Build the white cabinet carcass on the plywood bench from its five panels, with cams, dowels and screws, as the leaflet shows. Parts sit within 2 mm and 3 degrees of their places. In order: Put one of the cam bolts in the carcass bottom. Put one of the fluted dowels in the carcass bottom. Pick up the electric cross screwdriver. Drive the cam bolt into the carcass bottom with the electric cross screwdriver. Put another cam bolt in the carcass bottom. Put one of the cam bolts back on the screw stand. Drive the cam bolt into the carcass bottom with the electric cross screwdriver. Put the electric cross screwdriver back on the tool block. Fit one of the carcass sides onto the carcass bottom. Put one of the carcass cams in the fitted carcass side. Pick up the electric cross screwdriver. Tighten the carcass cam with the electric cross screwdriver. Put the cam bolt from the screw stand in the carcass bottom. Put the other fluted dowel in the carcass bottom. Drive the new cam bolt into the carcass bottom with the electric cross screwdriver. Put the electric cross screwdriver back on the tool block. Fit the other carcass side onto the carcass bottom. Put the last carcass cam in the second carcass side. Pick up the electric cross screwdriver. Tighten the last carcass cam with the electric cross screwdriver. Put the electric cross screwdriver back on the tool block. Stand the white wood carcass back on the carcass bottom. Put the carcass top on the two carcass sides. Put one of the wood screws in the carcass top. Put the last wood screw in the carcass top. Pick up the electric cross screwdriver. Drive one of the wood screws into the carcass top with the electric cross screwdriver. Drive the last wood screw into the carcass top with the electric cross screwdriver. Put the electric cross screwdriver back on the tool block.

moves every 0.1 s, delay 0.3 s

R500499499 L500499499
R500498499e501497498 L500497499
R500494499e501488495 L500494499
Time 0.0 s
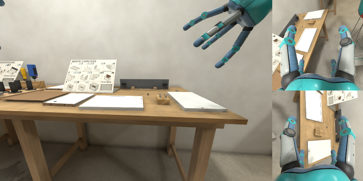C513 R549485320445563555564489576126t500427623i572500623m500572623r428500623e644475270 L424481294579547540558465426126t500573623i573500623m500427623r427500623e374511226 E480513

R501490499e501485495 L500491499e498489497
R501487499e501486498 L501487499e497485495
R500484499e500486500 L501484499e498482496
R500481500e500483501 L500481500e499479496
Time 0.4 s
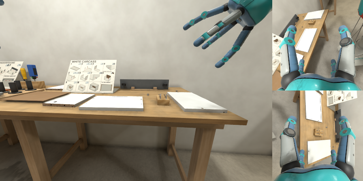C513 R549485320445563555564489576126t500427623i572500623m500572623r428500623e644474269 L424481294579547540558465426126t500573623i573500623m500427623r427500623e374511226 E480513

R500477500e500480500 L500477499e499476496
R500474499e500479500 L500474499e499474498
R500475499e500480501 L500475499e499475499
R500476499e500480500 L500476500e499477499
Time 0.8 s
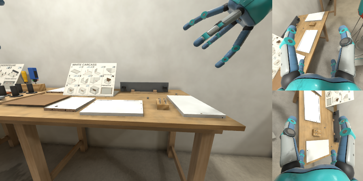C513 R549485320445563555564489576126t500427623i572500623m500572623r428500623e644474269 L424481294579547540558465426126t500573623i573500623m500427623r427500623e373510225 E480513

R501481499e500483499 L500481500e500481498
R501481500e501483499 L500481499e500481497
R500480500e500481500 L500480499e500480497
R500479499e500480500 L500479499e500479498
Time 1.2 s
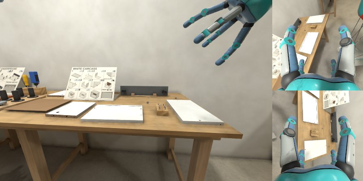C513 R549483320445563555564489576126t500427623i572500623m500572623r428500623e644473270 L424479294579547539558465426126t500573623i573500623m500427623r427500623e373508224 E480513

R500479499e500481500 L500480500e500480498
R500480499e500482500 L500481500e500481498
R500481500e500482500 L500481499e500481498
R500480500e500482499 L500480499e500480498
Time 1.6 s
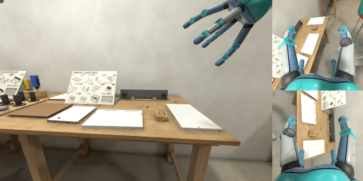C513 R549484320445563555564489576126t500427623i572500623m500572623r428500623e644474270 L424480294579547540558465426126t500573623i573500623m500427623r427500623e373508223 E480513

R501480499e500482499 L501479499e500480499
R501480499e500482500 L501479500e500481499
R500480500e500482500 L500479500e500480499
R500482500e500483500 L500482499e500482498
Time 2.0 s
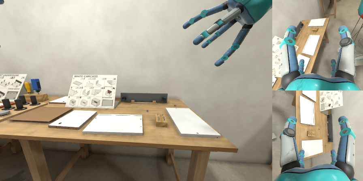C513 R549484320445563555564489576126t500427623i572500623m500572623r428500623e643474270 L424480294579547539558465426126t500573623i573500623m500427623r427500623e372507223 E480513

R500481499e500483500 L500482499e500482498
R500480499e500483500 L501480499e500481498
R500480499e500482500 L500480499e500480499
R500480499e500482500 L500480499e500480499
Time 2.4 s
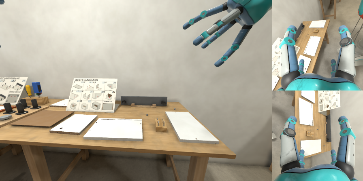C513 R549484321445563555564489576126t500427623i572500623m500572623r428500623e643474270 L424480294579547540558465426126t500573623i573500623m500427623r427500623e372507222 E480513

R500480499e500483500 L500481500e500481498
R501479499e500482501 L500479500e500479499
R501477500e500480501 L500477499e499478499
R500479500e500482501 L501479499e499480499
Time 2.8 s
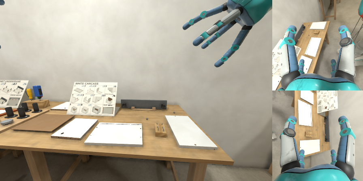C513 R549485320445563555564489576126t500427623i572500623m500572623r428500623e643475270 L424480294579547539558465426126t500573623i573500623m500427623r427500623e372507222 E480513

R500481499e500483501 L501481499e500481499
R500479499e500482501 L500479499e500480499
R500478499e500481501 L500477499e499478499
R500479499e500482501 L500479499e499479499
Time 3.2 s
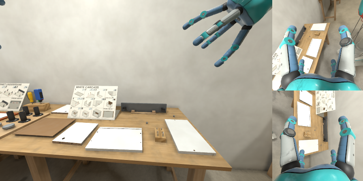C513 R549485321445563555564489576126t500427623i572500623m500572623r428500623e643475271 L424480294579547539558465426126t500573623i573500623m500427623r427500623e372506222 E480513

R500479499e500483501 L500479500e500480499
R501478500e500482501 L500478500e500479499
R501478500e500481501 L500477499e499478499
R500479499e500482501 L500479499e499479498
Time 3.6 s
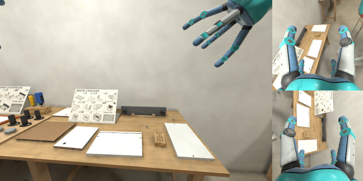C513 R549485320445563555564489576126t500427623i572500623m500572623r428500623e643476271 L424481294579547539558465426126t500573623i573500623m500427623r427500623e372506221 E480513

R500480499e500483502 L501480499e499480498
R500481499e500485501 L500482499e499481497
R500485499e500487501 L500485499e500484497
R500488499e500491501 L500488499e500487498
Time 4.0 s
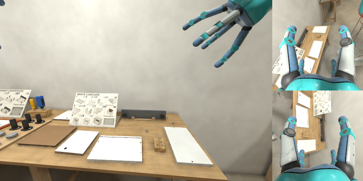C513 R549485320445563555564489576126t500427623i572500623m500572623r428500623e643477271 L424481294579547540558465426126t500573623i573500623m500427623r427500623e371506221 E480513

R501492499e500496501 L501492499e499492498
Re499500501
R500497500 L500497500
hold
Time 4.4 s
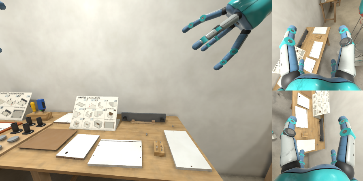C513 R549487320445563555564489576126t500427623i572500623m500572623r428500623e643479272 L424483294579547539558465426126t500573623i573500623m500427623r427500623e371506220 E480513

R500498499
hold
E501501
E513517
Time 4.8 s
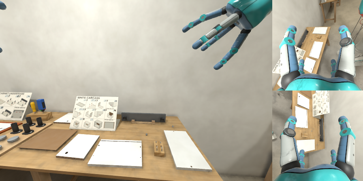C513 R549486321445563555564489576126t500427623i572500623m500572623r428500623e643479272 L424482294579547539558465426126t500573623i573500623m500427623r427500623e371505220 E480513

E535545
E559576
E574595
E572593
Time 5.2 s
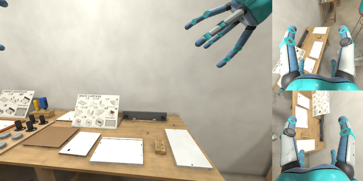C515 R551485319447563556566489575126t500427623i572500623m500572623r428500623e644478268 L426481296580547537556465425126t500573623i573500623m500427623r427500623e371504223 E481515

E553569
hold
hold
hold
